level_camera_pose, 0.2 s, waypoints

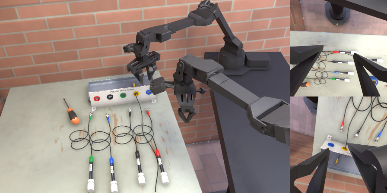R -22 713 977, 0 100 4, -75 3 -67, 40. L 115 655 700, 3 100 1, -5 1 -100, 66. Camera 868, -2 64 77, 100 3 0
R494678494500600504425503433040 L529664425503600501495501400066

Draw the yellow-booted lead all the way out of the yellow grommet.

R489687492501600504414503449040
